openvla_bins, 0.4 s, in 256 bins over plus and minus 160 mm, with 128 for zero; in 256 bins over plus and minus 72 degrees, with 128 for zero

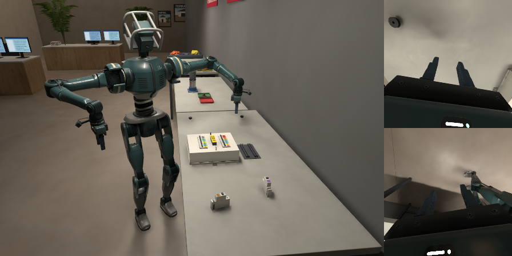R -475 88 1260, -1 91 42, -57 -35 74, 58. L 327 -127 1775, 0 91 41, -19 40 -90, 44. Base. Camera 752, 0 -91 -42

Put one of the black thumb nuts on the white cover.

128 128 128 128 128 128 134 168 99 203 128 98 115 103 128 128 128
